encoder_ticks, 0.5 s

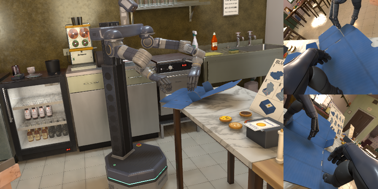R joints 19 78 -132 129 5 -108 134, 387 -94 885, 42 0 -91, 90 -15 42, 36, tips 15 21 125, 21 72 126, 4 72 125, -12 73 121, -28 75 109. L joints 32 78 -93 75 108 -59 -54, 509 44 878, 0 0 -100, -3 100 0, 88, tips 15 5 124, 21 -98 125, 4 -98 125, -12 -99 122, -28 -98 106. Torso joints 558. Base. Camera 1130 -1536 1335, -53 80 -28, 85 53 -8
2267,2941,541,3512,2101,815,3576,36,15,21,125,21,72,126,4,72,125,-12,73,121,-28,75,109,2409,2932,987,2906,3276,1380,1438,88,15,5,124,21,-98,125,4,-98,125,-12,-99,122,-28,-98,106,558,0,0,2048

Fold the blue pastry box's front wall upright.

2223,2935,487,3516,2065,818,3559,37,15,21,125,21,72,126,4,73,125,-12,73,121,-28,75,109,2357,2912,988,2849,3276,1382,1403,88,15,4,124,21,-98,125,4,-99,125,-12,-99,122,-28,-99,105,557,0,0,2048
